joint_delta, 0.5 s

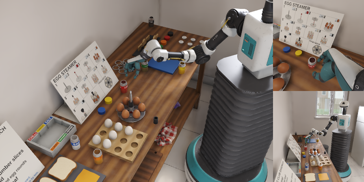R joints 17 24 98 10 -69 59, 560 -383 114, 32 30 -90, 69 -73 0, 24, tips 15 20 124, 16 74 125, 6 43 74, -10 40 66, -22 39 59. Torso joints 325. Base. Camera 1058 951 1268, -28 -69 -67, -92 38 -1

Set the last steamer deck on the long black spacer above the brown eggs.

R393729446637626641501t500499500i500501500m500500500r500500500l501499501 B500500500
